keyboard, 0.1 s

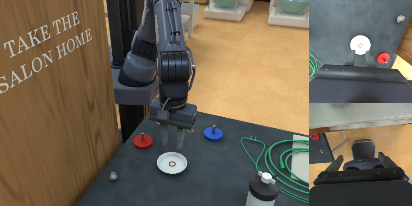R -316 348 877, 0 100 0, -92 0 40, 110. L 36 518 598, 0 100 0, -92 0 40, 31. Camera 605, -1 55 84, 100 2 0

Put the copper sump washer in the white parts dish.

L> r3
